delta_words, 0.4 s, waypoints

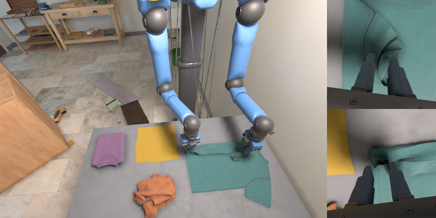R 94 783 418, 0 100 0, 97 0 24, 28. L 401 783 399, 0 100 0, 7 0 -100, 24. Base. Camera 1643, -5 73 68, 100 6 0

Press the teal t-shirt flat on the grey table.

R right 2 away 2 ccw 16 L right 0 B500500500
